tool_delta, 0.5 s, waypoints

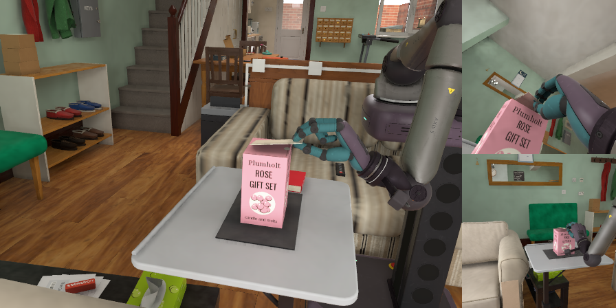R 139 217 687, -96 14 23, -13 -99 3, 0, tips 16 43 123, 22 55 123, 6 52 125, -10 43 56, -22 42 51. Camera 698, 1 34 94, 100 -2 0

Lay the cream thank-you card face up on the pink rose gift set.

R500486502500500500500t499513495i500493498m499490495r500499500l501500500
